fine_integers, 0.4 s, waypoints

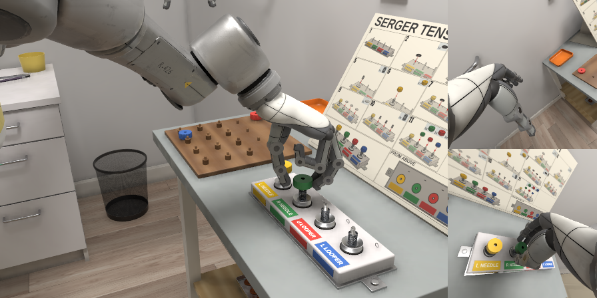R 632 -323 889, -1 -1 -100, 95 -30 -1, 31, tips 15 27 134, 26 74 136, 6 74 135, -11 43 67. L 584 338 1087, 0 0 -100, -100 0 0, 104, tips 9 10 133, 25 -112 135, 6 -113 135, -11 -113 131. Base. Camera 381 -900 1222, 20 89 -41, 97 -24 -4
63217,-32312,88916,-25312,-18591,188,3100,1467,2688,13413,2561,7379,13567,636,7437,13548,-1072,4307,6692,58356,33827,108702,22189,-22180,6,10370,875,1002,13306,2488,-11243,13486,649,-11261,13530,-1133,-11327,13128,0,0,0

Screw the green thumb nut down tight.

63171,-32626,88828,-16836,-26520,-55,3120,1512,2670,13419,2559,7394,13566,711,7435,13547,-1071,4301,7068,58372,33783,108708,22206,-22190,-3,10370,875,1002,13306,2488,-11243,13486,649,-11261,13530,-1133,-11327,13128,2,-13,0
